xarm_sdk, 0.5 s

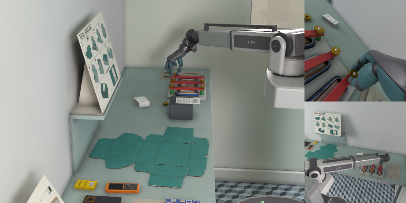R 627 -487 69, 0 0 -100, 92 39 0, 22, tips 15 29 122, 24 64 123, 6 68 123, -9 32 78, -18 32 70. Base. Camera 250 2149 941, 17 -91 -37, -98 -19 0
arm.set_servo_cartesian([627.1, -487.2, 69.0, -179.8, 0.0, 112.8])
arm.set_gripper_position(197)
arm.move_thumb(15.1, 29.2, 122.0)
arm.move_index(24.1, 63.9, 123.1)
arm.move_middle(6.3, 67.6, 122.6)
arm.move_ring(-8.7, 31.5, 77.9)
arm.move_little(-18.2, 31.9, 69.7)
base.move(0.0, 0.0, 0.0)

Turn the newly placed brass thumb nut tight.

arm.set_servo_cartesian([627.1, -487.5, 69.0, -179.9, 0.0, 113.0])
arm.set_gripper_position(42)
arm.move_thumb(18.6, 59.7, 108.3)
arm.move_index(21.0, 45.2, 118.0)
arm.move_middle(5.4, 50.7, 116.6)
arm.move_ring(-8.6, 29.8, 71.5)
arm.move_little(-15.9, 29.9, 61.7)
